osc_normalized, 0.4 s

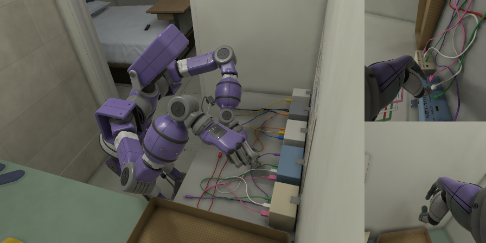R 607 -368 448, 46 -6 -89, 78 -45 43, 10, tips 17 29 107, 18 65 108, 7 43 74, -10 41 66. L 578 -26 104, 69 15 -70, -26 97 -4, 13, tips 15 -27 124, 15 -67 125, 6 -44 74, -10 -41 66. Base. Camera 724 -865 1015, -39 68 -62, 91 38 -15

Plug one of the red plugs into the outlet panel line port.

[0.000, 0.000, 0.000, 0.000, 0.000, 0.000, 0.78, 0.000, 0.000, 0.000, 0.000, 0.000, 0.000, 0.000, 0.000, 0.000, 0.000, 0.000, 0.000, -0.323, 0.045, -0.002, -0.008, 0.011, 0.434, 0.70, 0.000, 0.000, 0.000, 0.000, 0.000, 0.000, 0.000, 0.000, 0.000, 0.000, 0.000, 0.000, 0.000, 0.000, 0.000]
